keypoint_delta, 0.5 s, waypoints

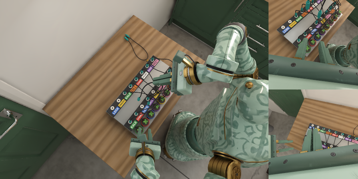R 108 561 224, -69 72 10, 13 -1 99, 3. L 81 745 67, 8 70 71, 99 1 -12, 30. Base. Camera 1030, 5 95 32, 100 -5 0

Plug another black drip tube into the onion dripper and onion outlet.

R521498421500500483497500492 L500500500 B500500500
